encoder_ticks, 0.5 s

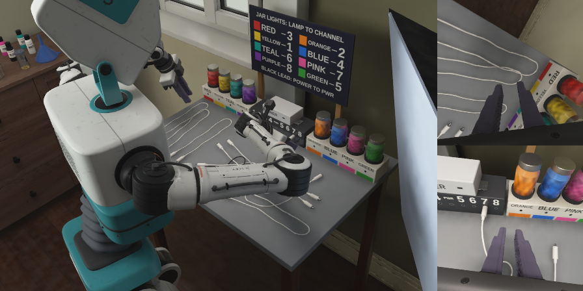R joints 78 20 -98 97 32 -69 -96, 600 -21 863, 70 10 -70, 13 -99 0, 17. L joints 14 72 -10 115 64 -82 -15, 464 426 891, 39 4 -92, 61 74 29, 26. Torso joints 342. Base. Camera -150 -904 1801, 37 69 -62, 84 -54 -9
2937,2279,937,3152,2407,1259,955,17,2206,2872,1933,3357,2776,1119,1878,26,342,0,0,2048

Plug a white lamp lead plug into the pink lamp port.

2909,2467,915,3340,2337,1206,1033,17,2207,2872,1933,3357,2775,1118,1878,26,342,0,0,2048
